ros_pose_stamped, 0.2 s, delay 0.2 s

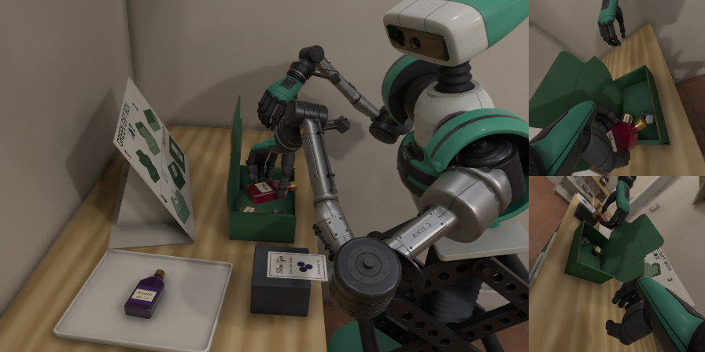R 424 -332 143, 27 0 -96, 49 86 14, 30, tips 15 25 124, 21 69 125, 4 70 125, -12 70 122, -28 72 109. L 424 23 147, 9 11 -99, -46 89 5, 47, tips 15 -15 124, 21 -77 125, 3 -77 126, -13 -78 122, -27 -72 109. Base. Camera 432 921 671, 1 -87 -49, -100 -4 4
right_pose: {position: {x: 0.4237, y: -0.3324, z: 0.1434}, orientation: {x: 0.261, y: 0.956, z: 0.036, w: 0.132}}
right_gripper: {position: 0.0298}
right_thumb: {thumb_x: 0.0150, thumb_y: 0.0245, thumb_z: 0.1240}
right_index: {index_x: 0.0210, index_y: 0.0691, index_z: 0.1251}
right_middle: {middle_x: 0.0041, middle_y: 0.0696, middle_z: 0.1251}
right_ring: {ring_x: -0.0124, ring_y: 0.0702, ring_z: 0.1217}
right_little: {little_x: -0.0277, little_y: 0.0721, little_z: 0.1094}
left_pose: {position: {x: 0.4244, y: 0.0231, z: 0.1473}, orientation: {x: -0.233, y: 0.970, z: 0.041, w: 0.058}}
left_gripper: {position: 0.0468}
left_thumb: {thumb_x: 0.0148, thumb_y: -0.0151, thumb_z: 0.1242}
left_index: {index_x: 0.0210, index_y: -0.0767, index_z: 0.1254}
left_middle: {middle_x: 0.0035, middle_y: -0.0773, middle_z: 0.1255}
left_ring: {ring_x: -0.0128, ring_y: -0.0775, ring_z: 0.1215}
left_little: {little_x: -0.0275, little_y: -0.0725, little_z: 0.1095}
base: {forward: 0.0000, left: 0.0000, turn_left: 0.000}

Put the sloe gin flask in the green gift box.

right_pose: {position: {x: 0.4237, y: -0.3325, z: 0.1433}, orientation: {x: 0.261, y: 0.956, z: 0.036, w: 0.131}}
right_gripper: {position: 0.0302}
right_thumb: {thumb_x: 0.0151, thumb_y: 0.0243, thumb_z: 0.1241}
right_index: {index_x: 0.0210, index_y: 0.0692, index_z: 0.1252}
right_middle: {middle_x: 0.0041, middle_y: 0.0698, middle_z: 0.1249}
right_ring: {ring_x: -0.0125, ring_y: 0.0701, ring_z: 0.1218}
right_little: {little_x: -0.0276, little_y: 0.0724, little_z: 0.1093}
left_pose: {position: {x: 0.4411, y: -0.0741, z: 0.1266}, orientation: {x: -0.059, y: 0.996, z: 0.028, w: 0.065}}
left_gripper: {position: 0.0322}
left_thumb: {thumb_x: 0.0147, thumb_y: -0.0361, thumb_z: 0.1202}
left_index: {index_x: 0.0206, index_y: -0.0640, index_z: 0.1234}
left_middle: {middle_x: 0.0037, middle_y: -0.0706, middle_z: 0.1242}
left_ring: {ring_x: -0.0126, ring_y: -0.0750, ring_z: 0.1211}
left_little: {little_x: -0.0274, little_y: -0.0724, little_z: 0.1095}
base: {forward: 0.0001, left: -0.0001, turn_left: 0.000}
